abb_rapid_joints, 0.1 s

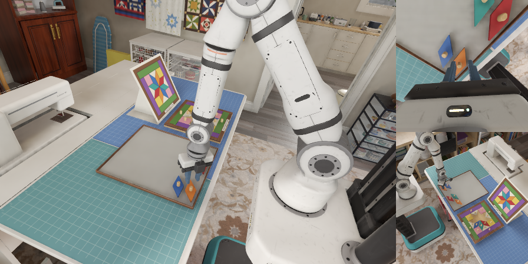R joints 5 35 141 -6 3 48, 381 -28 61, 1 -1 -100, -73 -68 0, 28. Torso joints 530. Base. Camera 270 488 662, 18 -78 -59, -94 -31 12
MoveAbsJ [4.8,35.3,141.4,-6.0,3.0,48.3], vmax, fine, tool0;
g_MoveTo 28.5;
Set_torso [530.0];
Set_base [0.0,0.0,0.0];

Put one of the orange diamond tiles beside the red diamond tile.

MoveAbsJ [2.3,35.8,141.9,-5.7,2.0,50.5], vmax, fine, tool0;
Set_base [-0.1,0.0,0.0];
